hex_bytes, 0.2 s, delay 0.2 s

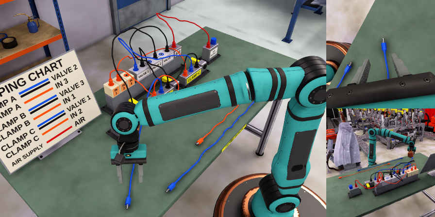R -109 819 550, 2 94 -33, -100 0 -4, 55. Base. Camera 908, 0 67 74, 100 0 0

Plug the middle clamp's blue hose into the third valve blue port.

81081583480582D7FF80F800800800
